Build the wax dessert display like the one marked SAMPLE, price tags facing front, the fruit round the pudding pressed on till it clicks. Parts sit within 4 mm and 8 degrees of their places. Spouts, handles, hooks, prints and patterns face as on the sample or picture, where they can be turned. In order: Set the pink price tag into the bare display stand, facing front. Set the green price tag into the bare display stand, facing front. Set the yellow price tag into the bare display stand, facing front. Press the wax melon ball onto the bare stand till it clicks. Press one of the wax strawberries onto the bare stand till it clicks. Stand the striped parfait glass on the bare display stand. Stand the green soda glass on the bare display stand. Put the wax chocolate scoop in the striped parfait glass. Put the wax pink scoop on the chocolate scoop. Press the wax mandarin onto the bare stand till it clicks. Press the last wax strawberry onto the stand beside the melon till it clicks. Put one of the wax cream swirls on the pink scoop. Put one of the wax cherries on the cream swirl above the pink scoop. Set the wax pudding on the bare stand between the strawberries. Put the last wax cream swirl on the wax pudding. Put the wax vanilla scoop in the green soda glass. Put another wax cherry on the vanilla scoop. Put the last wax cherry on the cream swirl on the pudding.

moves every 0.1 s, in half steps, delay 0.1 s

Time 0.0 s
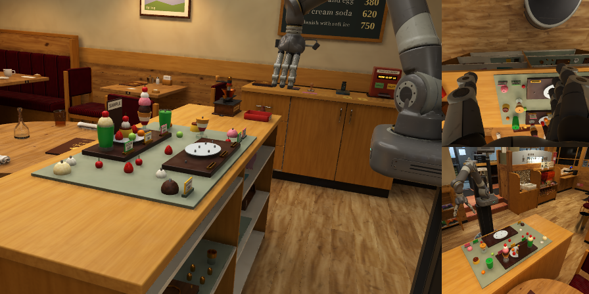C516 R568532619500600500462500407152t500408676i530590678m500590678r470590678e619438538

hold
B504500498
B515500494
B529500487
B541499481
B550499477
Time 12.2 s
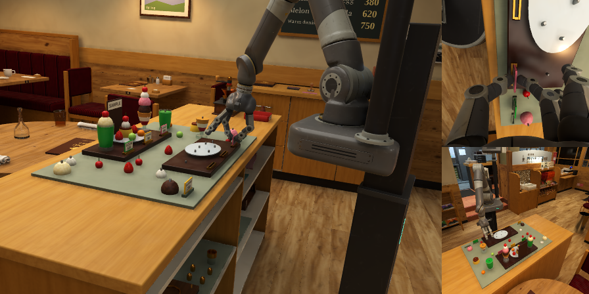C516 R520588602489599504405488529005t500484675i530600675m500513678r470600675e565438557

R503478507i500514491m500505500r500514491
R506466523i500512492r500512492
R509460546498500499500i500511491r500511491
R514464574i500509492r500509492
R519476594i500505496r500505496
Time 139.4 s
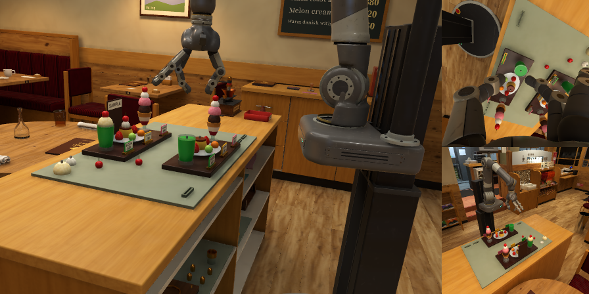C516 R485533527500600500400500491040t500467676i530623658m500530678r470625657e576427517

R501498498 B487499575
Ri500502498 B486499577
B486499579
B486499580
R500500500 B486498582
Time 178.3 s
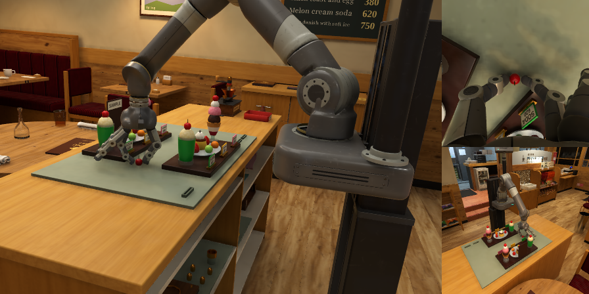C516 R439596542500600500402500478022t500476676i530625657m500522678r470625657e508460522

Rt500501500m500499500
Rt500503499i500497502m500494498r500498502
Rt500506498i500493506m500490496r500494505
Rt500507497i500493506m500488495r500493506
Ri500492506r500492506
Rt500508497i500492506m500489496r500492506
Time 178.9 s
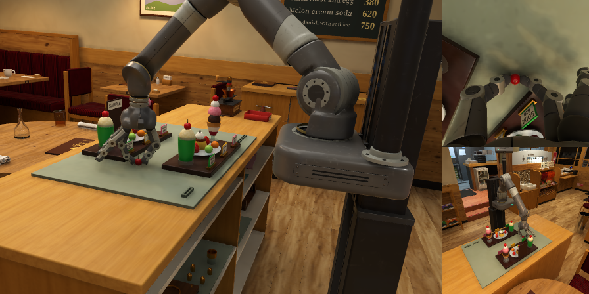C516 R438596542500600500402500478017t500478676i530619661m500519678r470620661e508460522

R502490501i500492506r500492506
R503476502i500492505r500492505
R510456507i500492505r500492505
R521440515i500492505r500492505
R541428529i500492505r500492505
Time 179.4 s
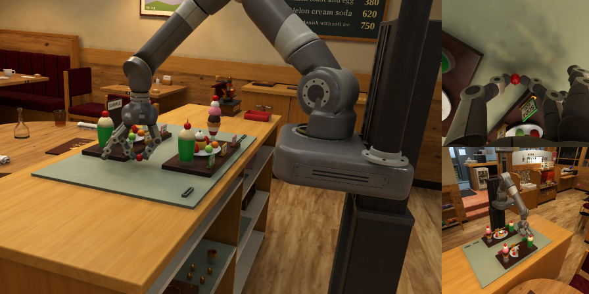C516 R439591542500600501402500478017t500479675i530607670m500519678r470607670e511457521

R555424544i500492504r500493504
R568430553
R578438560
R583448563500500500500i500497501r500498501
R584456564
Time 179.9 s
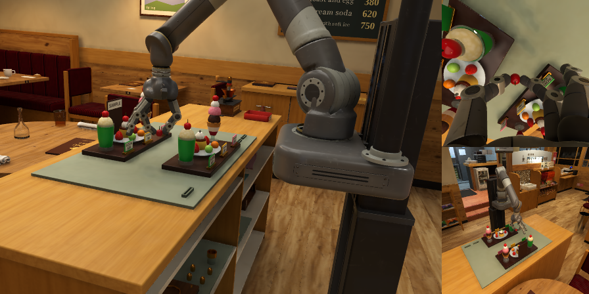C516 R456572555499600501403499478017t500479675i530597675m500519678r470599675e528445519

R588466567
R586478565
R579490561
R568502553
R545516534
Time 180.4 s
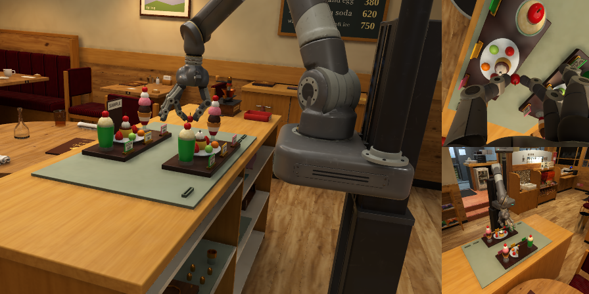C516 R479564573499600501403499478017t500479675i530595676m500519678r470598675e542439519

R525524517
R510516507
R502506504502500501500
hold
hold
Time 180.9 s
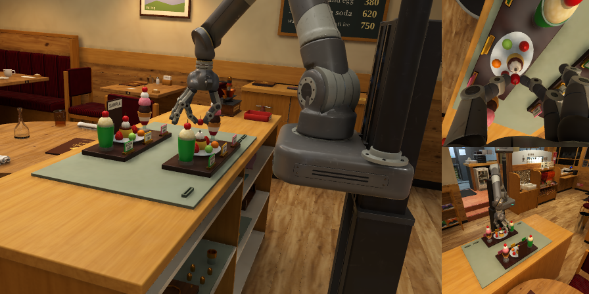C516 R486567578498600501403499478017t500479675i530595676m500519678r470598675e544440521

hold
hold
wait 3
R502502494
R502504490
R501506488
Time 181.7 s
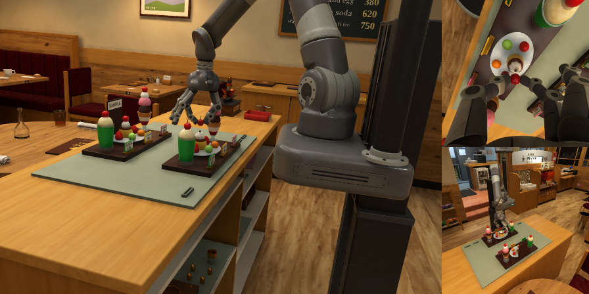C516 R487568577498600501403499478017t500479675i530595676m500519678r470598675e544440521

R501510491
R501512496
R501512498
R500516500
R500518500
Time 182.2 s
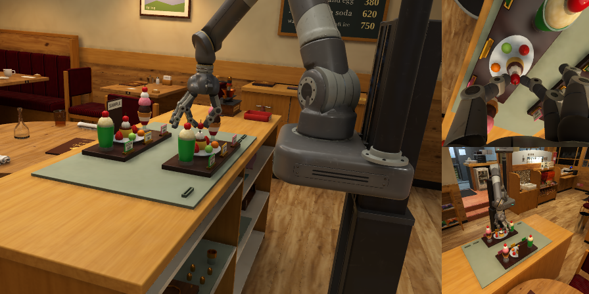C516 R487571576498600501403499478017t500479675i530595676m500519678r470598675e544440521

R500516500
R500512500
hold
hold
hold
Rt500506498m500492497
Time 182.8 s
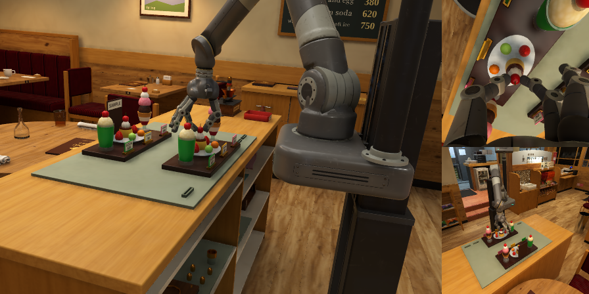C516 R487574576498600501403499478017t500479675i530595676m500519678r470598675e543441523

R500498500t500502499m500497499
Rt500499500m500501500
R500498500t500498500m500502500
R501490498t500497500m500503500
R502476497t500495500m500504500
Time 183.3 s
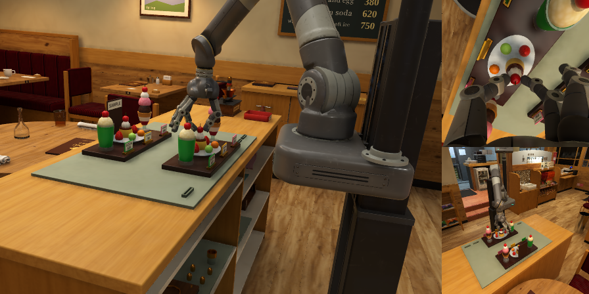C516 R487574576498600501403499478021t500477676i530595676m500521678r470598675e543441523

R506456492t500495500i500514493m500505500r500513492e521482478
R510436485i500520489r500516490
R519416477t500489500i500520488m500511500r500516490
R525404468498500499500t500485500i500516489m500515500r500515489
R529398462i500511491r500511491
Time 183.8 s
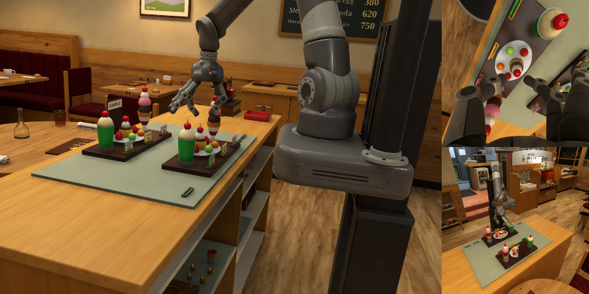C516 R490556571498600501403498478039t500468676i530615665m500530678r470614665e549435513

R530402460498502496500r500508493
R529418462t500496500i500504497
R526436467497500498500
R522460476
R517482483
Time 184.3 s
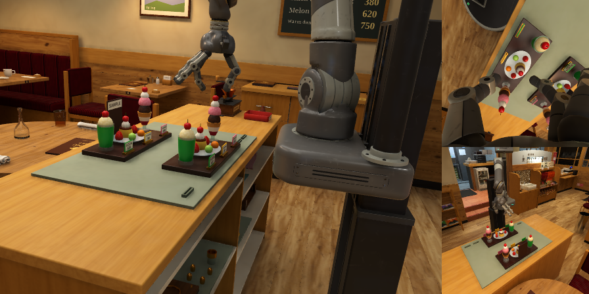C516 R498534561499600501402499478059t500458676i530625657m500540678r470624657e557428492

R509496491
R502502497
hold
hold
hold
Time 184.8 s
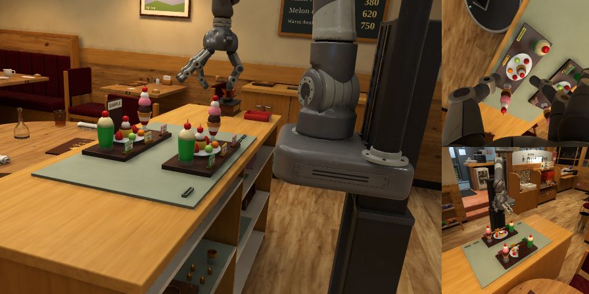C516 R500533560500600500402500478059t500458676i530625657m500540678r470624657e559427489

hold
hold
hold
hold
hold
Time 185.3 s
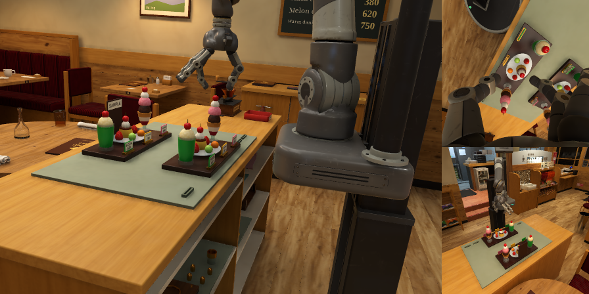C516 R499533560500600500402500478059t500458676i530625657m500540678r470624657e559427489

hold
hold
hold
hold
hold
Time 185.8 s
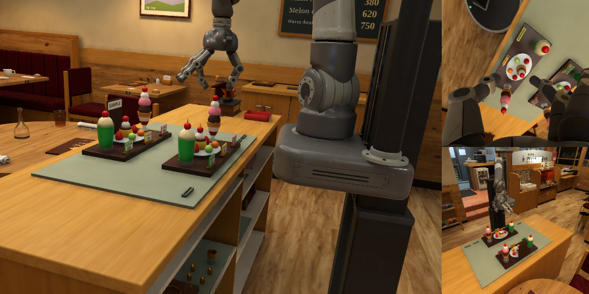C516 R499533560500600500402500478059t500458676i530625657m500540678r470624657e559427489

done
